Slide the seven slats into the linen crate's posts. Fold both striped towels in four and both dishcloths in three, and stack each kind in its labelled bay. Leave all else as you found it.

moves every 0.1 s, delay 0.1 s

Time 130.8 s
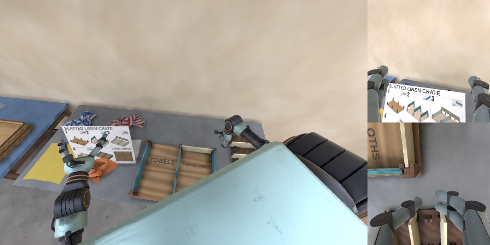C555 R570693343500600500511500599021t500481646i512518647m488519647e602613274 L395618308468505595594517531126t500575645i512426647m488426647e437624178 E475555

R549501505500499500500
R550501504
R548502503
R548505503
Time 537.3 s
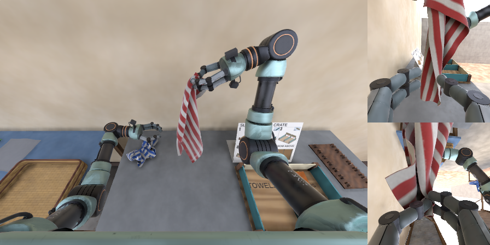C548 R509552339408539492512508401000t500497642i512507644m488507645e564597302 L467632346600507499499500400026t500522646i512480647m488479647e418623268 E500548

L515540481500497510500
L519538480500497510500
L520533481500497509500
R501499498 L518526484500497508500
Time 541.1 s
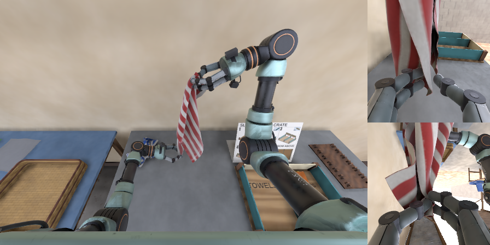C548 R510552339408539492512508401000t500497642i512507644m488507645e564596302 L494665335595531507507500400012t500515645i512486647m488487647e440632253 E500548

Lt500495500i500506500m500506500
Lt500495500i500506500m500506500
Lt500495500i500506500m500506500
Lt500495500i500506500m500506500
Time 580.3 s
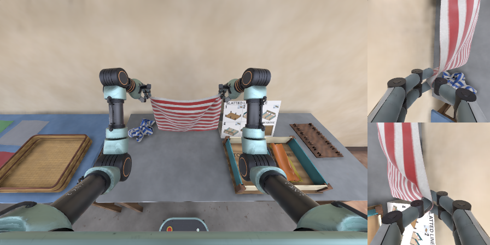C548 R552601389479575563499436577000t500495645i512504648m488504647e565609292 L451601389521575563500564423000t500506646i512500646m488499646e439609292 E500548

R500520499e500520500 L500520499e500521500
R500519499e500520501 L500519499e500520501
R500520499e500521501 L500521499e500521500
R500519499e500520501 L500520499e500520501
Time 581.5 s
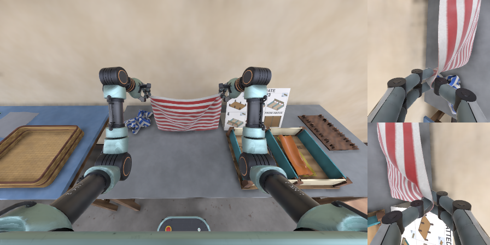C548 R552599389479575563499436577000t500495645i512504648m488504647e565608293 L451599389521575563500564423000t500506646i512500647m488499646e439608293 E500548

hold
hold
hold
R500500499
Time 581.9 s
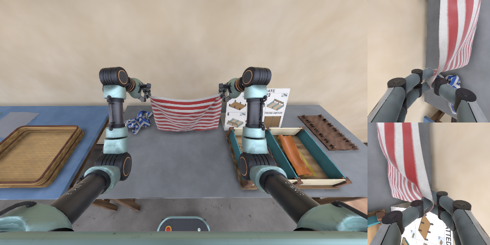C548 R552600389479575563499436577000t500495645i512504648m488504647e565608293 L451600389521575563500564423000t500506646i512500646m488499646e439608293 E500548

hold
hold
hold
hold
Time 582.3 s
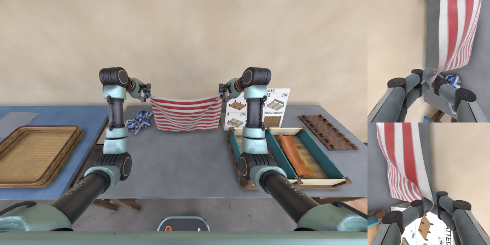C548 R552600389479575563499436577000t500495645i512504648m488504647e565608293 L451600389521575563500564423000t500506646i512500646m488499646e439608293 E500548

hold
hold
hold
hold
hold
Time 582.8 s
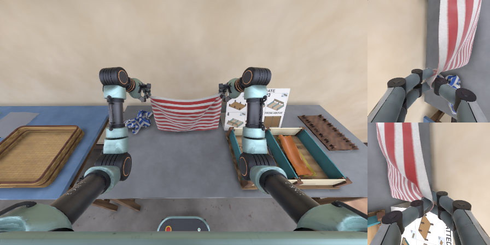C548 R552600389479575563499436577000t500495645i512504648m488504647e565608293 L451600389521575563500564423000t500506646i512500646m488499646e439608293 E500548

hold
hold
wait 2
R500502496499500500500 L500502495499500500500
R501505492 L499505492
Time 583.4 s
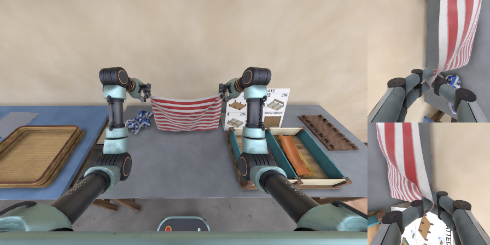C548 R552600389479575563499436577000t500495645i512504648m488504647e565608293 L451600389521575563500564423000t500506646i512500646m488499646e439608293 E500548

R502510487498500500500 L499510487498500500500
R502514483497500500500 L498514483497500500500
R501517479496501500500 L499518479496499500500
R501520476495501500500 L499520476495499500500
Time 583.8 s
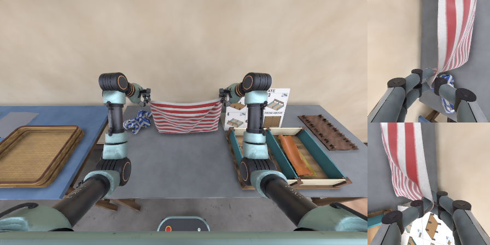C548 R553605384479577560499439579000t500495645i512504648m488504647e566612290 L450605383521577560500561421000t500506646i512500647m488499646e438612290 E500548

R501522474495500500500 L500521473496500500500
R501522473496500500500 L500522473496500500500
R500521473497500500500 L500522473496500500500
R499521473496500500500 L500521473496500500500
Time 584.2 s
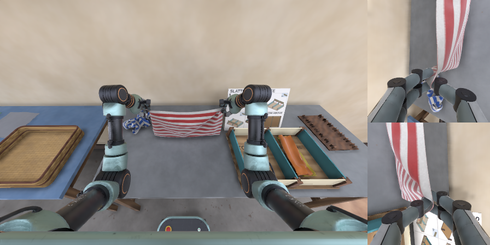C548 R553614373479581555500444583000t500495645i512504648m488504647e567618282 L450614373520581555501556417000t500506646i512499647m488499646e438618281 E500548

R500521473496500500500 L500521473496501500500
R500521473496500500500 L500521474497501500500
R500521473496500500500 L500521473496500500500
R500520473496500500500 L500520473496500500500
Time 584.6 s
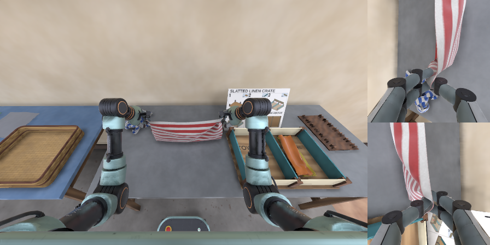C548 R553624362479584551500448586000t500495645i512504648m488504647e568624272 L450624361521583551500552415000t500506646i512499647m488499646e437625272 E500548

R500521472496500500500 L500521472496500500500
R500521473495500500500 L500521473495500500500
R500520473495500500500 L500520473495500500500
R500520472495500500500 L500520472495500500500
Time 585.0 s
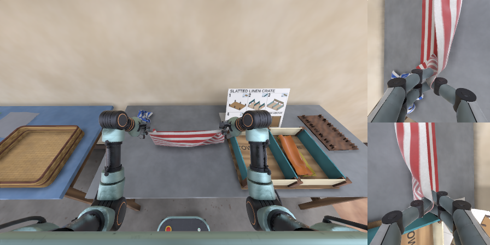C548 R553633351479587545500454589000t500495645i512504648m488504647e569629262 L450633350521587546501546411000t500506646i512499647m488499646e436629261 E500548

R500517471495500500500 L500518471495500500500
R500515470495499500500 L500516470495500500500
R500514469495499500500 L500514469495500500500
R500513469495500500500 L500512469495500500500
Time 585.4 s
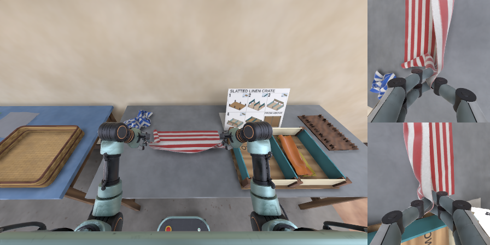C548 R553640338479590539500460592000t500495645i512504648m488504647e570632251 L450640338521589540501540408000t500506646i512499647m488499646e436632250 E500548

R500509472496500500500 L500509472496501500500
R500507475497500500500 L500507475497501500500
R500505481497500500500 L500504481497500500500
R500502487 L500502488
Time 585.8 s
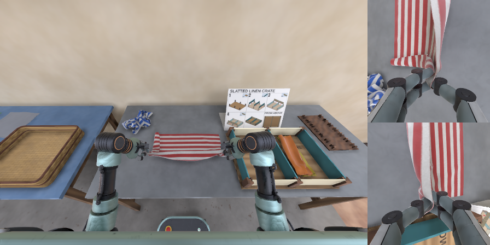C548 R553644327479592534500465594000t500495645i512504648m488504647e572633241 L450644327521591535500535406000t500505646i512499647m488499646e434634241 E500548

R500501494 L500501494
hold
hold
hold
hold
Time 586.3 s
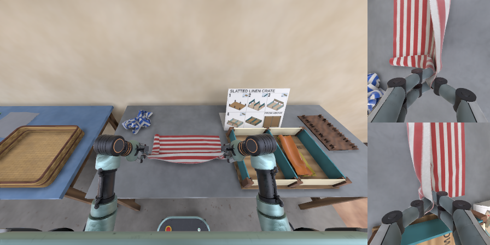C548 R553645325479592533500466594000t500495645i512504648m488504647e573633238 L450645325521592534501534406000t500505646i512499647m488499646e434634238 E500548

hold
R500503496499500500500 L499504497499499501500
R500508493498501499500 L499508493497497501500
R500513489496501498500 L498513489495495501500
R500518486494501497500 L497518486493494501500
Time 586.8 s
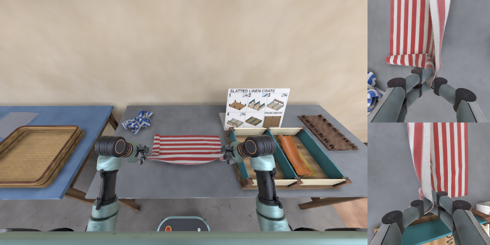C548 R553647323480593531500468595000t500495645i512504648m488504647e572633237 L450647323519593531503531405000t500505646i512499647m488499646e435634237 E500548

R500520485494501497500 L497520486493494501500
R499521485494501497500 L497521485493493502500
R500521485494500497500 L497522485493493502500
R500521485494500497500 L498522485492494502500
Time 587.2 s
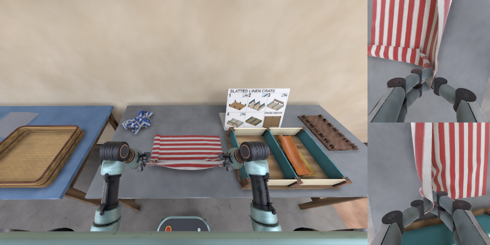C548 R553656317484596523500477597000t500496645i512504648m488504647e566634232 L449656317515596523512522403000t500505645i512499647m488500646e439634232 E500548

R500522485493501497500 L497522485492494502500
R500522486493501496500 L497522486493494502500
R500522486494501496500 L497522486493494503500
R500522486494500497500 L498522486493494503500
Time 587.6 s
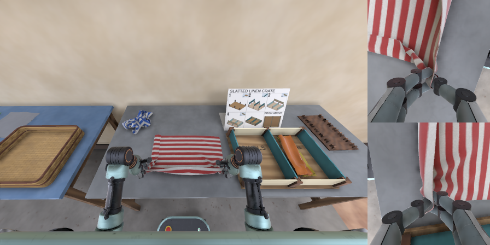C548 R553665311489598514500486599000t500496645i512504648m488504647e561634228 L447666311510599514520511403000t500505645i512498647m488500646e441634228 E500548

R500518488495500498500 L498518488495495502500
R500513492496500498500 L499512492497496501500
R500506496 L499506496498498501500
hold
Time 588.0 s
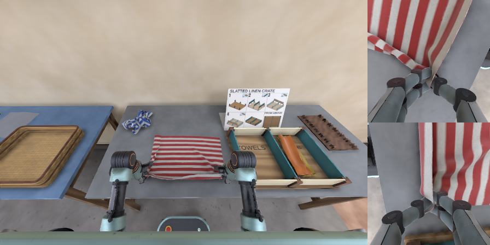C548 R553672307493599507500493600000t500496645i512504648m488504647e557633225 L446672306507599508526505404000t500505645i512498647m488500646e443634225 E500548

hold
hold
hold
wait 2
R500500500 L500500500
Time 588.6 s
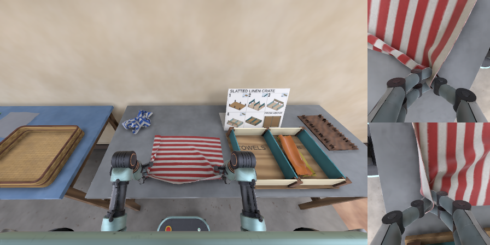C548 R554673307493599507500493600000t500496645i512504648m488504647e557633225 L446673306507600507526505404000t500505645i512498647m488500646e444633225 E500548

hold
R500500500
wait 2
R500496503501500500500 L500496503501500500500
R501491507503500500500 L499491507503501500500
R502484512504500501500 L498484513505502499500
R502479517505500501500 L498478517506503499500
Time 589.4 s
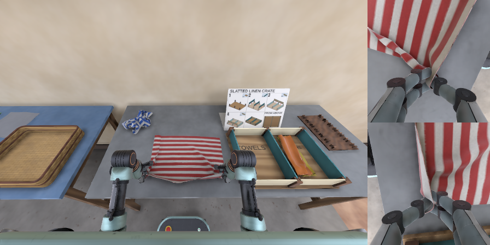C548 R554671308493599509500491600000t500496645i512504648m488504647e557634226 L446671308507599509525507404000t500505645i512498647m488500646e444634226 E500548

R502473522507500501500 L498473522507504499500
R503470526509500502500 L499470526509504499500
R503468528509500502500 L499468527509504499500
R502468528508500501500 L499467528509504499500
